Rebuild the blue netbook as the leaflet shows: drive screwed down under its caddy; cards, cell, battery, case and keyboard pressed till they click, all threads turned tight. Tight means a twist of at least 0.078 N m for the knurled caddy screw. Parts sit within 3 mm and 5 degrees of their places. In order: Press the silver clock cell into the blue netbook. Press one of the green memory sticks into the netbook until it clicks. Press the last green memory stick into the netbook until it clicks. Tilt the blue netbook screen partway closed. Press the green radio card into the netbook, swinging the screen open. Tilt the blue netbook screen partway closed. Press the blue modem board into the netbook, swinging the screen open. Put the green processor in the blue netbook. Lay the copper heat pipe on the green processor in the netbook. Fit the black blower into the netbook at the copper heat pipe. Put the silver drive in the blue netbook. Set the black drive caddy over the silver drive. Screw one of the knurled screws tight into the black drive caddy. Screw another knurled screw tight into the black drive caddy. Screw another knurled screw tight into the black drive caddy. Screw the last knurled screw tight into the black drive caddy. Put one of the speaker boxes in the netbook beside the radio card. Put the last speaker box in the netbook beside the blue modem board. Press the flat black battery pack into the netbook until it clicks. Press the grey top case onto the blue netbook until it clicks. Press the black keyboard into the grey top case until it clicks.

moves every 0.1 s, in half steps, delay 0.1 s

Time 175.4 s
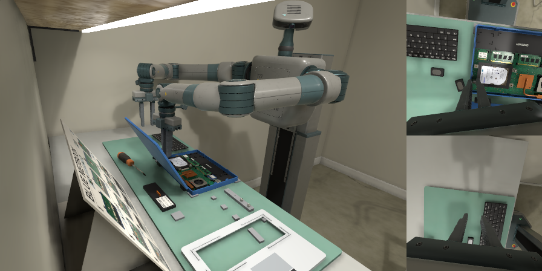C520 R433594533500600500584500554038e457532614 L467608476500600500582500443013e527531417

L504502499502362499500
L504500501502394499500
L502498499500440500500
hold
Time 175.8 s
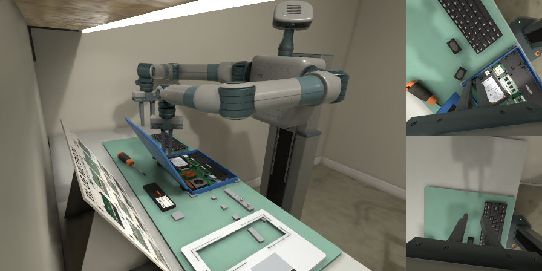C520 R433594533500600500584500554038e457532614 L467609476500600500598500518013e527533416

hold
hold
L504498499500546500487e499496503
L504498501500592500500
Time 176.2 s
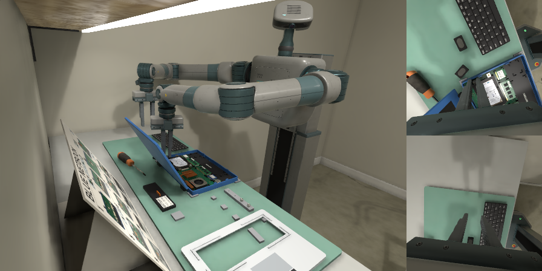C520 R433594533500600500584500554038e457532614 L467609476500600500596500528013e527533416

L502498499500628500500
L502498499500638500500e499498503
L502498499500640500500
L502498499500638500500e496492506
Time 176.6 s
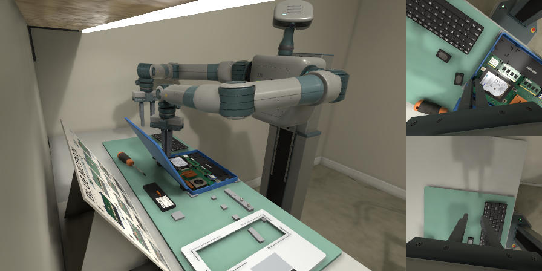C520 R433594533500600500584500554038e457532614 L467609476500600500594500466008e527532416

L502498499500616500500
L502498499500588500500
L502498499500562500500
L502498499500550500500
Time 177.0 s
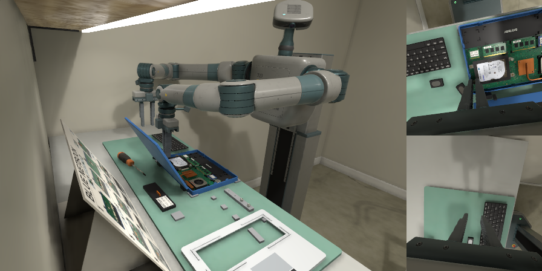C520 R433594533500600500584500554038e457532614 L467609476500600500544500410008e527531416

L502498499500546500500
L502498499501546502500
L502498499501560502500
L502498499501590502500e497494503
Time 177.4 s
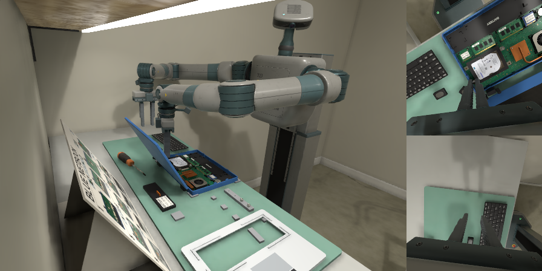C520 R433594533500600500584500554038e457532614 L467609476500600500520500402008e527531417

L502498499500616500500
L502498499500632500500
L502498499500638500500
L502498499501640502500e499500503
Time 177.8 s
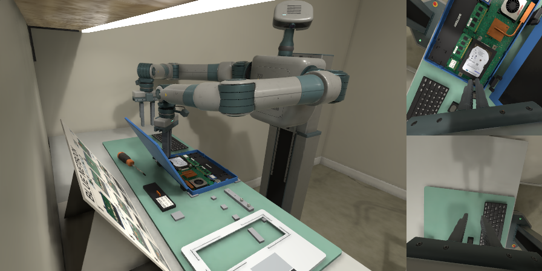C520 R433594533500600500584500554038e457532614 L467609476500600500460500409008e527530417

L502498499501640502500
L502498499501640502500
L502498499499640503500e496496506
L502498499499640503500
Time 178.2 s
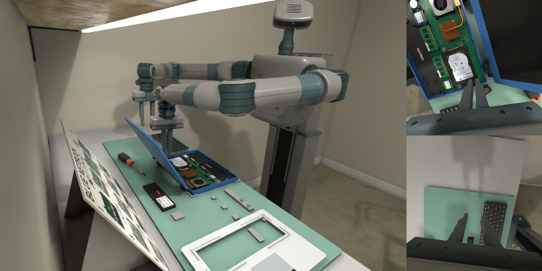C520 R433594533500600500584500554038e457531614 L467609476500600500405500469008e527530417

L502498499501640502500
L502498499500638500500
L502498499500638500500e499498503
L502498499500640500500
